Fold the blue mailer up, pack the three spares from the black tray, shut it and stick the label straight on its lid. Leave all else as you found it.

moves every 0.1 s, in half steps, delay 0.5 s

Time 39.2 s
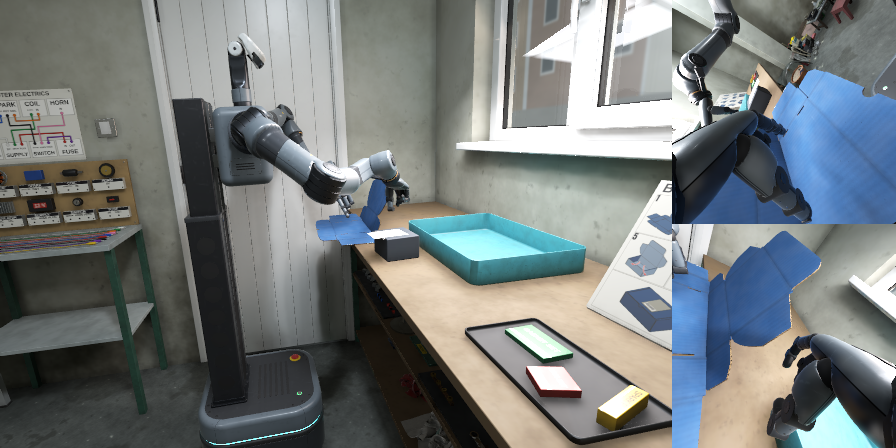C514 R548571584509599509563487577029t517515608i527577609m506544575r487540567e488533483 L510582642536593499490505599070t517513622i529396624m506456575r487460567e439474698

R455470488506520492500
R489494500 L500500500
hold
R503504501499500503500
hold
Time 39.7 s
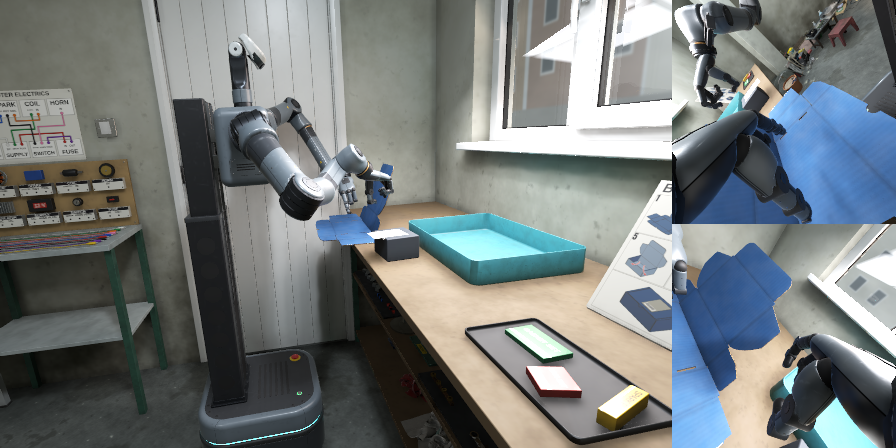C514 R532559577521597514582475552029t517515608i527577609m506544575r487540567e472541474 L510579643521598498490504599070t517513622i529396624m506456575r487460567e446470694

R497498499
hold
L502500499
hold
R500502500 L502500499
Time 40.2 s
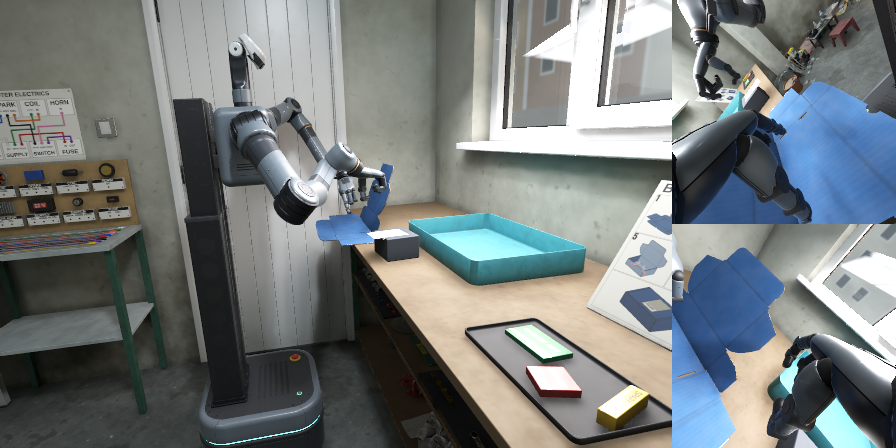C514 R531559577522597513583474550029t517515608i527577609m506544575r487540567e471542475 L511579643521598498490504599070t517513622i529396624m506456575r487460567e446470694

R500502500
L500500500
hold
hold
R501500502t500500501i500502502m500500501
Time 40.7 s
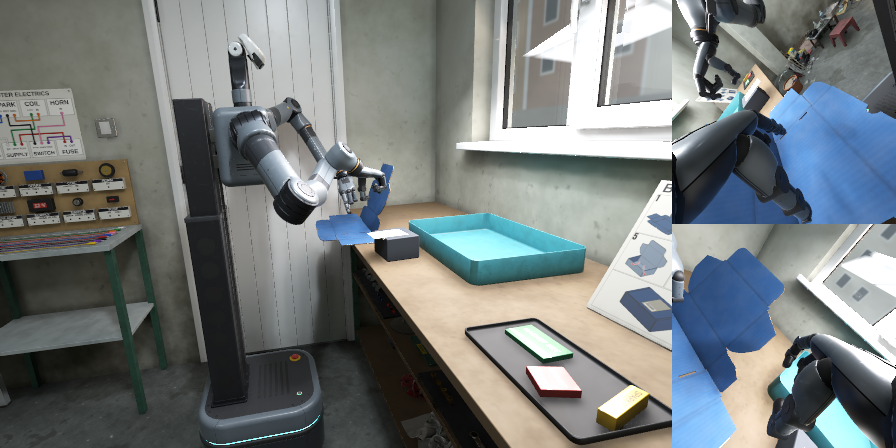C514 R531559576522597513583474550029t517515608i527577609m506544575r487540567e471542475 L511579643521598498490504599070t517513622i529396624m506456575r487460567e446470694

Rt500496507i500507509m500501511
Rt500487514i501518515m500515534
Rt500476513i502523512m500537546
Rt500476507m500558537
Rm500545517
Ri500505499m500528502
Rm500513499
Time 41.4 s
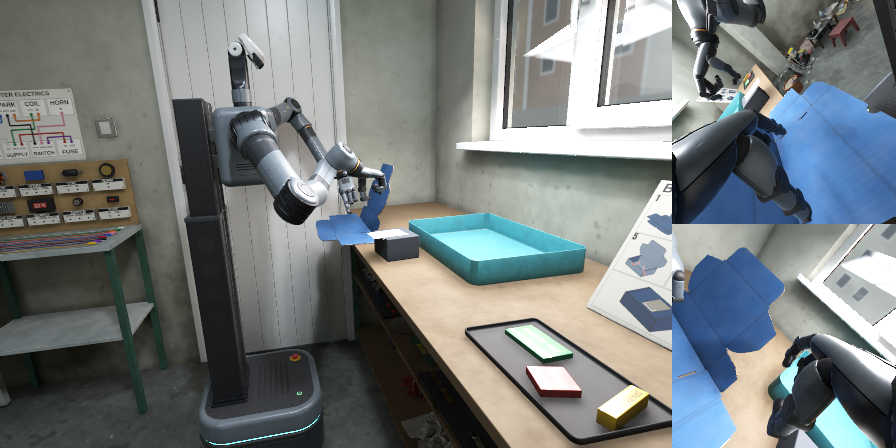C514 R531559577522597513583474550033t517513612i527582615m506544581r487540567e471542475 L511579643521598498490504599070t517513622i529396624m506456575r487460567e446470694

hold
hold
R499500498m500501500 B498500501
B489500501
B475500501
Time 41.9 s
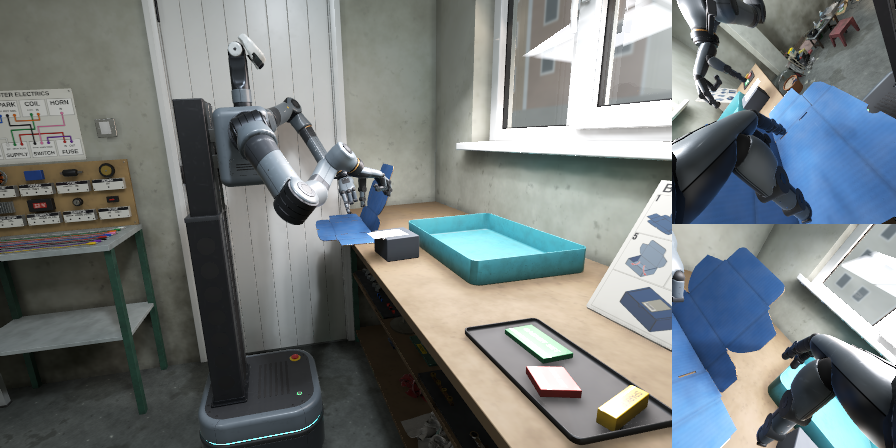C514 R531559577522597513583474550096t517487622i529605624m506601624r487540567e471542475 L511579643521598498490504599070t517513622i529396624m506456575r487460567e446470694

B460500500
B449500500
B445500500
B445500501
B451500501
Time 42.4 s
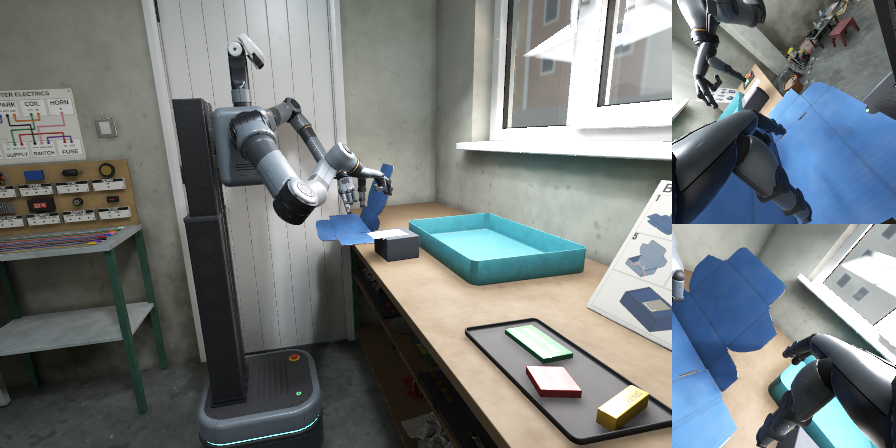C514 R529560576521597513583475550096t517487622i529606623m506607624r487540567e467542474 L509580642520598498489504599070t517513622i529396624m506456575r487460567e441470693

B461500501
B475500500
hold
hold
hold
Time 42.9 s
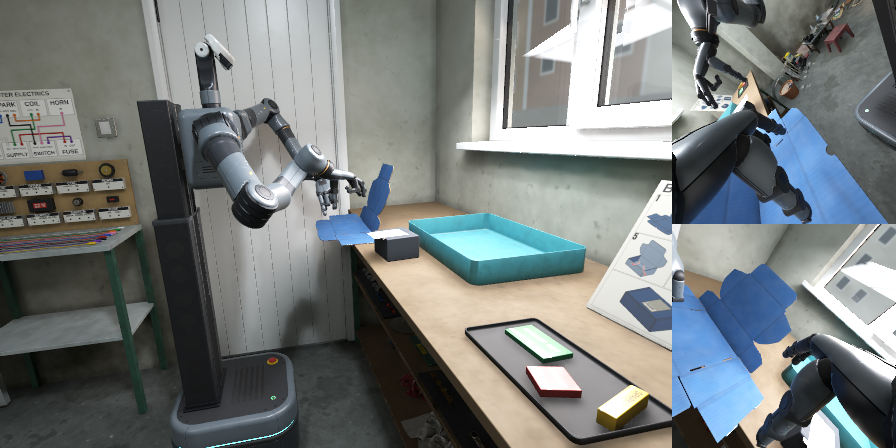C514 R498559571522597513583474550096t517487622i529606623m506607624r487540567e440542469 L478579637521598499489504599070t517513622i529396624m506456575r487460567e413470688

hold
hold
hold
hold
hold
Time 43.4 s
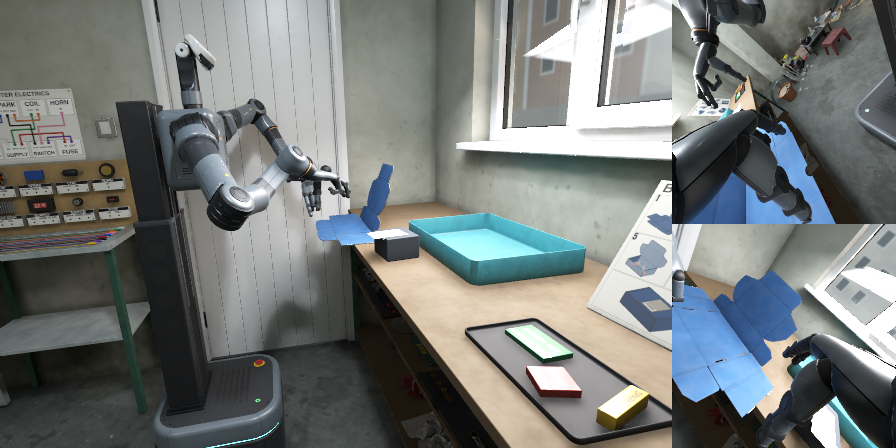C514 R493559570522597513583474550096t517487622i529606623m506607624r487540567e433542468 L473579636521598499489504599070t517513622i529396624m506456575r487460567e407470687

hold
hold
hold
hold
hold
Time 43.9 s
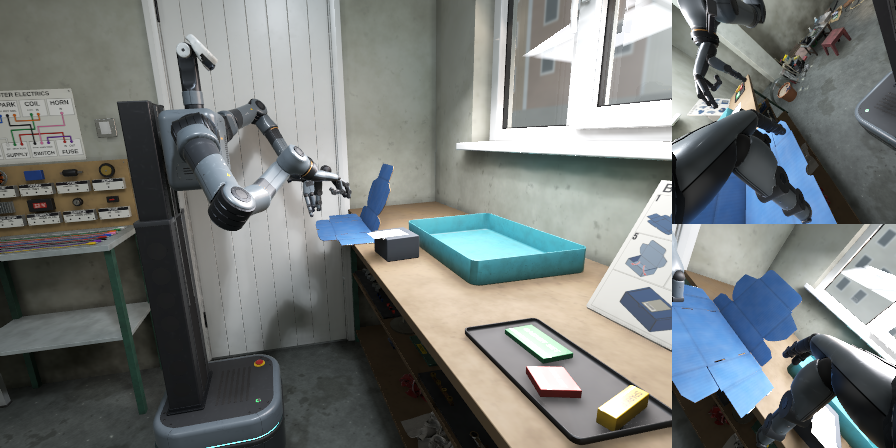C514 R493559570522597513583474550096t517487622i529606623m506607624r487540567e433542468 L472579636521598498489504599070t517513622i529396624m506456575r487460567e407470687

hold
hold
hold
hold
hold
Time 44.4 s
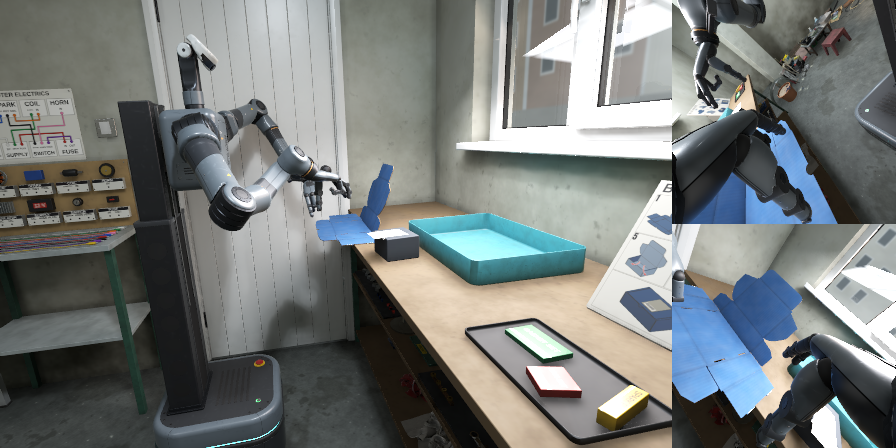C514 R493559570522597513583474550096t517487622i529606623m506607624r487540567e433542468 L472579636521598498489504599070t517513622i529396624m506456575r487460567e407470687

R485530535510498486500t500507501i499495501m500498500 L534510507501500504500t500499500i500502500e526516495
R470560570520498472500t500513501i499488501m500492500 L569518514500500506500t500496501i500505501e553532487
R461576588521496465500t500517501i498484501m500487500 L582524515499502509500t500495502i500505501e562540482
R460574591521496465500t500515500i499487500m500487500 L582522515498502507500t500491501i500503499e560542478
R456574590523496464500t500514500i499487500m500488500 L579522514500500506500i500500499e559546475
R453568587524494466500t500512500i499488500m500488500 L579520512500500506500t500493500i500502498e551554475
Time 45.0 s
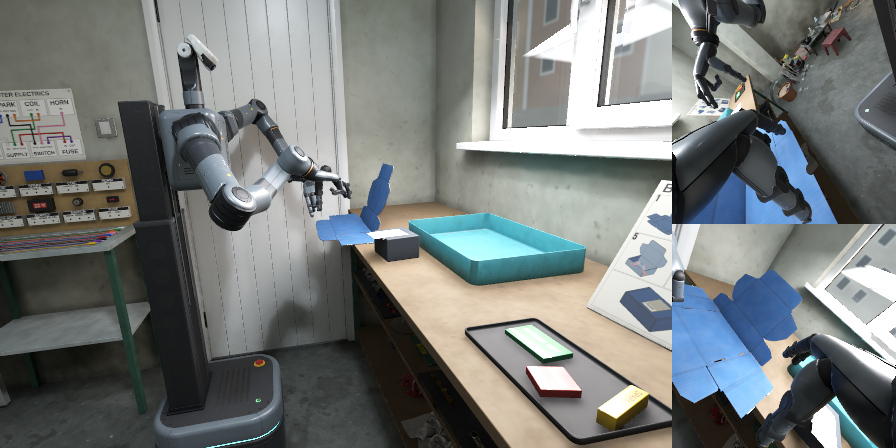C514 R492561573525595516582470550096t517488622i529605624m506607624r487540567e432544469 L475579636520598499489503599069t517512622i529396624m506456575r487460567e409471687

R445566590520494472500t500505500i499494500m500488500 L581522513501500508500t500494499i500502499e549562472
R441558591517496475500t500504500i500495500m500490500 L578522515501500508500t499499499i499504500
R435548591514498480500t500509500i500495500m500497500r500500499 L568524512t499501500i500502500
R434538583512498485500t500500501i500498500m500499500r500500499 L552526509501500502500t500493501i500509501m500500498r500500499
R455520552507498491500t500506500i500496500m500496500 L530528506501500502500t500498500i500502500m500500499r500499500
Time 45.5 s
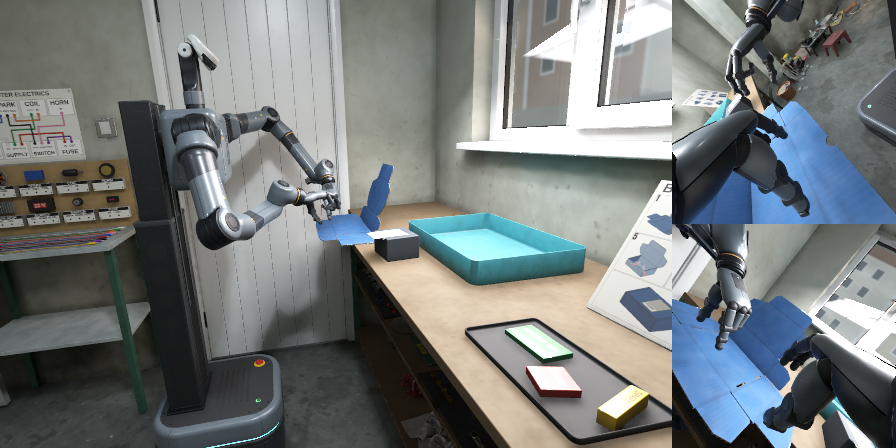C514 R482579596553578534566437542058t517511623i527583625m506589624r487540567e414561484 L497585640513599498490504599055t517502625i528404625m506456575r487460567e425484681

Rt500497500i500501500m500498500r500500501 L513530502t500492500i499507500m500500499r500500499
Rr500500501 L504532501t500502499i500497499m500500501r500500501
L502530499
L498528501
hold
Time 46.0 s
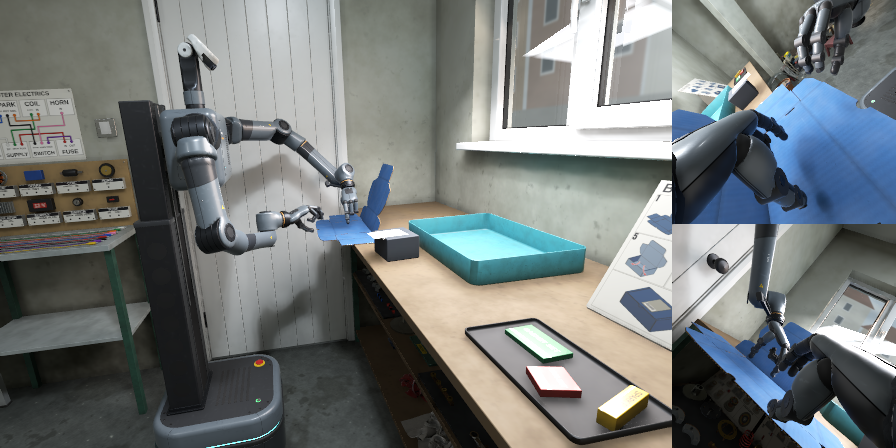C514 R468590618564564542554424536046t517517624i526577625m506581624r487540566e410567501 L512591642508600497490504599047t517498624i527411625m506456574r487460566e437498671

Lt499500501
Li500500501
Lt498500501
hold
R506504504 Lt497500500
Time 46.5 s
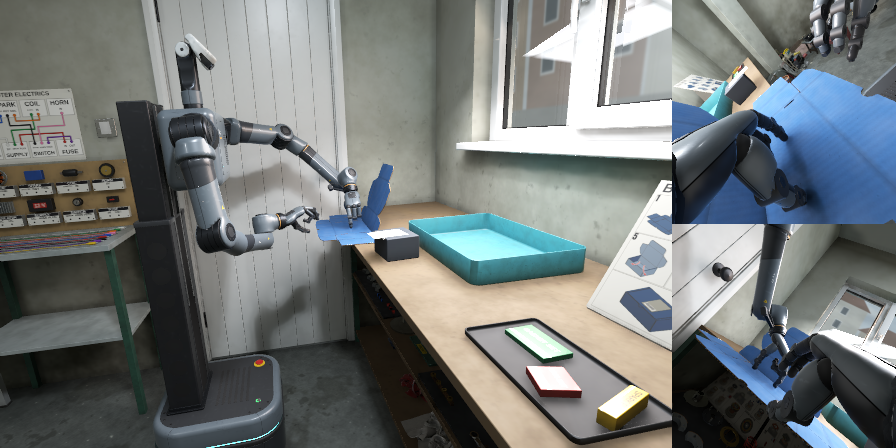C514 R467590618564564543553423535047t517515623i526578625m506579624r487540567e410567501 L513594641508600499490502599049t518499623i528410624m506456575r487460567e438500669

R508504506 Lt499497500i500503500r500500499
Lt499490500i499510500m500500497r500500498
Lt500482500i499517499r500500497
Lm500500497r500500497
Lt499487500i499510500m500500497r500500497
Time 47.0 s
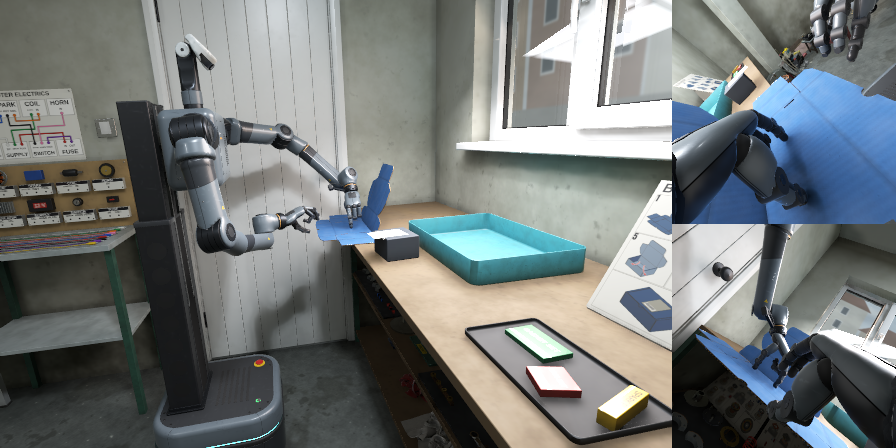C514 R467590618564564543553423535047t517515623i526578625m506579624r487540567e410567501 L513594642508600499489502599049t518498624i528410625m506456575r487460567e438500669

R508514504 Lt499493500i500499500m500500497r500500497
R512536504 L497524499t499497500i501494500m500500497r500500497
R521548505 Lt499499500i501493500m500500497r500500497
R531544508 Lt499499500i501492500r500499498
R539530507 Lt499500500i501492500m500500499r500499500
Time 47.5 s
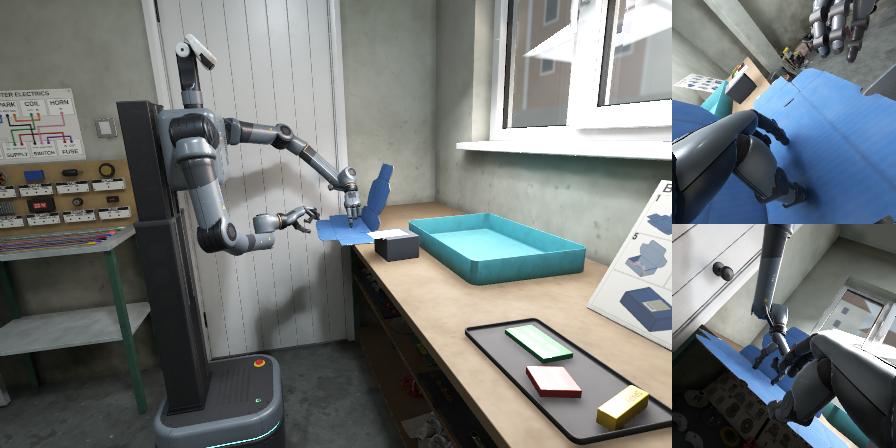C514 R467590618564564543553423536047t517515623i526578625m506579624r487540567e411567501 L513594643508600499489502599039t518495624i526422625m506456571r487460563e438500669

R545514507 Lm500500502r500499502
R544496505500502500500 Lm500500503r500500503
R534476505 Lt499500501i501496501m500500503r500500503
R525462504501506497500 L497522503m500500503
R518454502503510497500 Li500496500r500500502
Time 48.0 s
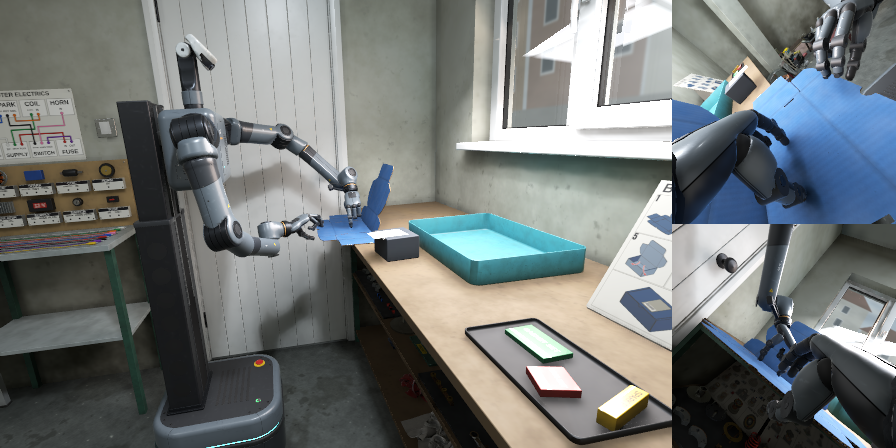C514 R474600620564564543553423536047t517515623i526578625m506579624r487540567e415566505 L513594642508600499489502599044t518496623i527416625m506456568r487459560e438500669

R522448503502512495500t500504500i500499500m500499500 Lt498500500
R531450504502514493500t500512499i500496499m500496499r500500498 Lm500500501
R539458507504518492500t501523497i499491499m500491498r500500497
R548468508506520492500t503536492i499486497m500486496 Lm500500501r500500501
R552480509506518492500t503535492i499488498m500488497r500500497
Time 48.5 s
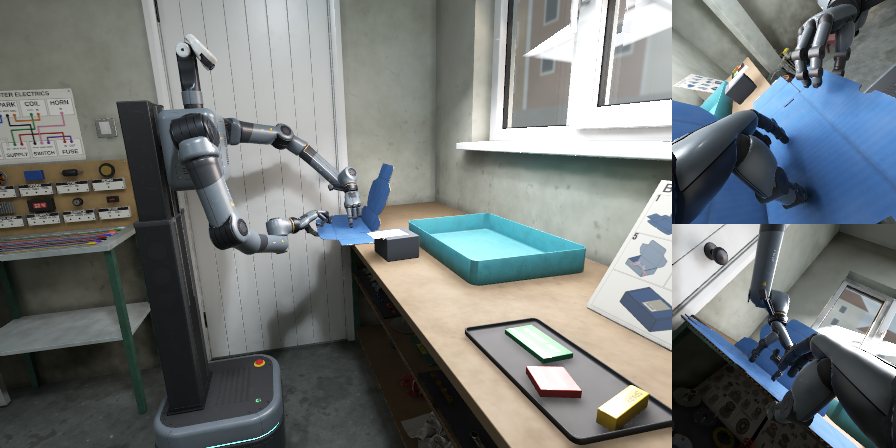C514 R481591620568562540553421531051t517511623i526578625m506579624r487540567e417566507 L513594642508600499489502599046t518497624i527412625m506456572r487459564e438500669

R556492508503518490500t504531490i499490498m500491497r500500497 L493522505
R553504506503518490500t499489503i501507502m500506503r500500503
R544516505502514493500t498477506i501509503
R533524503501512496500t497470508m500508504 L493522505
R526530501501508497500t498478503
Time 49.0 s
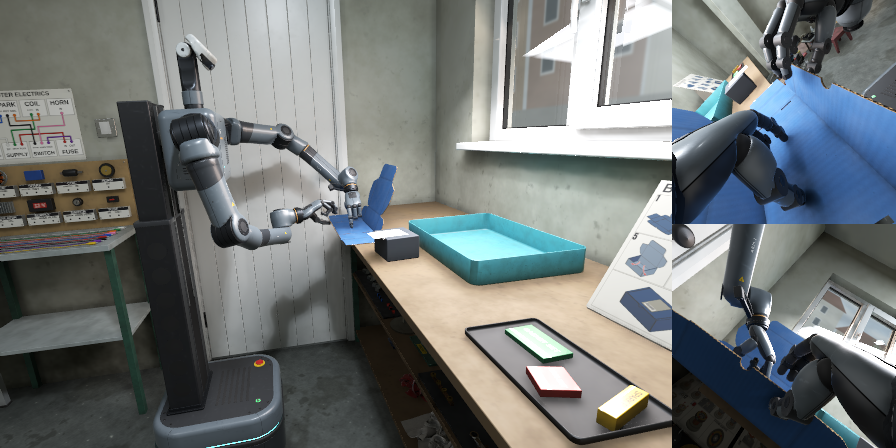C514 R490583620576556532552417521016t518533621i525565622m506566621r487540564e418566514 L514594642508600499489502599048t515498623i527411625m506456573r487459565e438500669

R518528502501504497500t498485501
R511520502500502500500 L495522504
R507514502t499491500
Rt499492500
R506512500498500501500t500493500
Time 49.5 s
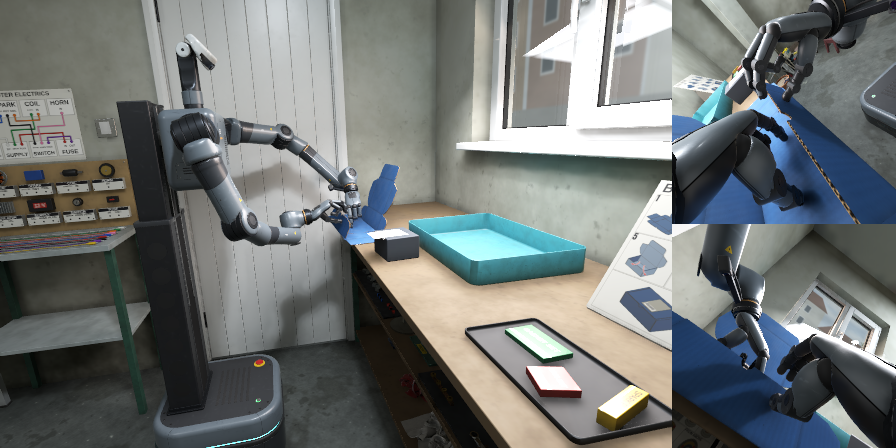C514 R500585621583550523549414513036t517519624i526571625m506572625r487540567e422564523 L513594642508600499490502599048t513498623i527410625m506456573r487459565e438500669

Rt500494501
Rt500495501
R507514502t499496501
R509518501t499497500
R509520501
Rt500497500
R511516500
